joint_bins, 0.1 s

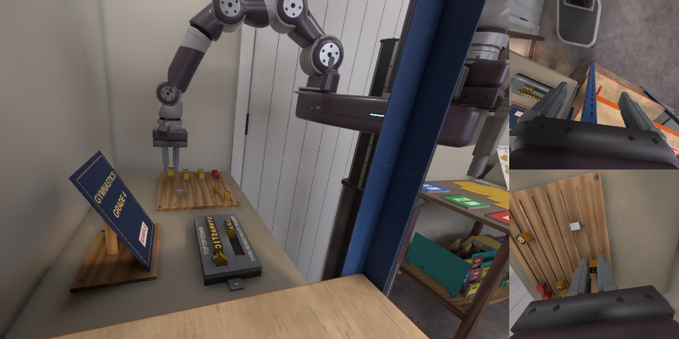R joints 26 51 35 68 0 27 82, 448 -382 925, -1 0 -100, 95 -31 -1, 17. L joints 5 4 20 142 0 14 -5, 269 207 1111, 0 0 -100, 0 100 0, 94. Torso joints 877. Base. Camera 672 307 1166, -60 -74 -30, -79 60 11

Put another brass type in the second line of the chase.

117 123 132 135 127 125 139 27 128 128 128 128 128 128 128 255 128 128 128 128
